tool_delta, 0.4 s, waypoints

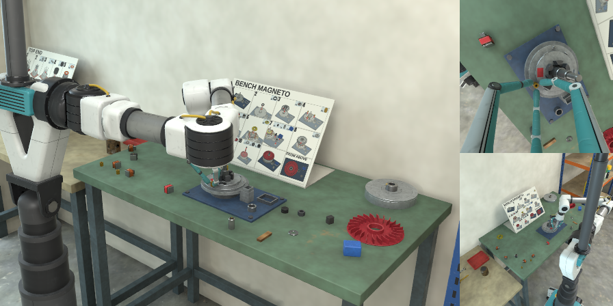R -46 720 1533, 14 97 18, 98 -11 -18, 17, tips 0 -15 200, 13 7 200, -13 8 200. Base. Camera 791, 0 38 92, 100 -1 0

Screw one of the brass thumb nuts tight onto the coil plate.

R500500501500500376499t500500500i500500500m500500500 B500500500
